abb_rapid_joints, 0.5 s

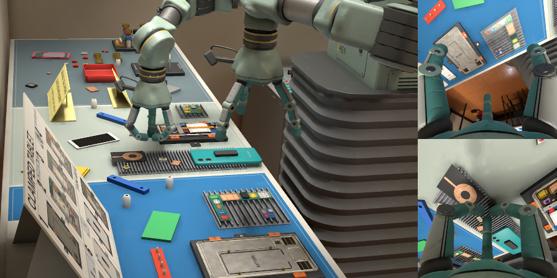R joints 88 21 -101 85 -119 93 18, 544 -89 44, 0 0 -100, -95 -31 0, 10, tips 0 -13 133, 11 7 132, -12 6 132. L joints 114 55 -102 120 -110 110 -61, 409 262 221, 0 0 -100, 0 -100 0, 142, tips 0 82 147, 71 -41 147, -71 -41 147. Torso joints 356. Base. Camera 786 1410 696, -23 -89 -39, -97 22 6
T_ROB_R: MoveAbsJ [88.1,21.0,-101.5,84.7,-118.8,92.6,18.4], vmax, fine, tool0;
T_ROB_R: g_MoveTo 10.5;
T_ROB_R: Set_thumb [0.0,-13.5,132.8];
T_ROB_R: Set_index [11.2,6.7,132.3];
T_ROB_R: Set_middle [-11.5,6.3,132.1];
T_ROB_L: MoveAbsJ [114.1,54.9,-101.6,120.4,-109.7,109.8,-61.4], vmax, fine, tool0;
T_ROB_L: g_MoveTo 142.1;
T_ROB_L: Set_thumb [0.0,82.0,146.6];
T_ROB_L: Set_index [71.1,-41.1,146.5];
T_ROB_L: Set_middle [-71.1,-41.1,146.5];
Set_torso [356.0];
Set_base [0.0,0.0,0.0];

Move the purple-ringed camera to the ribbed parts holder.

T_ROB_R: MoveAbsJ [86.1,38.4,-100.0,106.5,-125.4,94.8,34.1], vmax, fine, tool0;
T_ROB_R: g_MoveTo 10.6;
T_ROB_R: Set_thumb [0.0,-14.0,132.8];
T_ROB_R: Set_index [11.7,7.1,132.4];
T_ROB_R: Set_middle [-11.6,6.4,132.0];
T_ROB_L: MoveAbsJ [113.6,55.0,-101.8,120.4,-109.9,109.4,-61.2], vmax, fine, tool0;
Set_torso [359.2];
Set_base [-0.1,0.0,0.0];
